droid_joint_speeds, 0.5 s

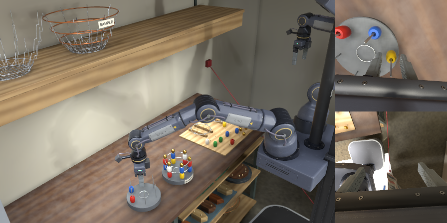R joints -17 -19 -22 102 -27 93 -6, 279 -375 378, 0 0 -100, 0 -100 0, 110. L joints 47 55 -10 42 -4 67 3, 444 681 58, 0 0 -100, 80 -60 0, 36. Torso joints 564. Base. Camera -429 1287 993, 65 -59 -48, -69 -73 -4

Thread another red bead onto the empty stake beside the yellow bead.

[0.00, 0.00, 0.00, 0.00, 0.00, 0.00, 0.00, 0.00, -0.19, -0.45, -0.04, 0.38, -0.05, 0.10, 0.10, 0.67, 0.000, 0.000, 0.000, 0.000]
